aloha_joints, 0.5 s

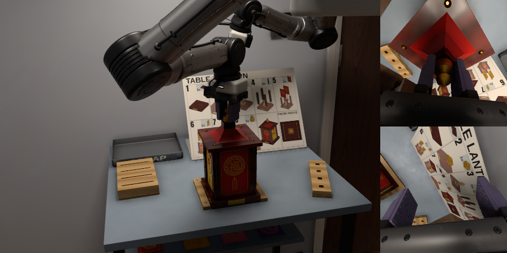R joints 11 44 -33 138 -151 102 32, 364 -240 337, 34 -3 -94, 32 -94 14, 94. L joints 52 25 -101 124 47 -88 -2, 266 40 244, 0 0 -100, 97 -25 1, 27. Torso joints 589. Base. Camera -89 939 593, 43 -82 -36, -89 -44 -6
[0.912, 0.429, -1.760, 2.156, 0.813, -1.545, -0.029, 0.29, 0.185, 0.769, -0.573, 2.407, -2.639, 1.778, 0.553, 1.00, 0.589, 0.000, 0.000, 0.000]

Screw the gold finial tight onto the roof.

[1.139, 0.362, -2.000, 2.153, 0.894, -1.356, -0.953, 0.00, 0.184, 0.769, -0.573, 2.406, -2.639, 1.777, 0.552, 1.00, 0.590, 0.000, 0.000, 0.000]
